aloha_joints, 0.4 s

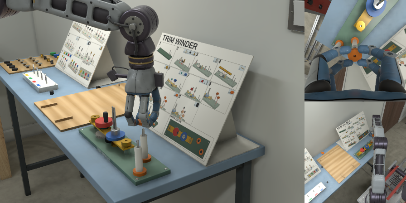R joints 137 45 60 0 74 -88, -203 -475 934, 1 0 -100, 64 -77 0, 13, tips 18 -16 131, 18 13 131, -18 12 131, -18 -13 131. Torso joints 300. Base. Camera -1006 -36 1335, 81 -47 -35, -51 -86 -4
[2.399, 0.793, 1.053, 0.005, 1.300, -1.529, 0.10, 0.018, -0.016, 0.131, 0.018, 0.013, 0.131, -0.018, 0.012, 0.131, -0.018, -0.013, 0.131, 0.300, 0.000, 0.000, 0.000]

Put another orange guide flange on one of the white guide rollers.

[2.399, 0.797, 1.096, 0.005, 1.256, -1.529, 0.00, 0.018, -0.011, 0.128, 0.018, 0.004, 0.127, -0.018, 0.004, 0.126, -0.018, -0.004, 0.127, 0.300, 0.000, 0.000, 0.000]
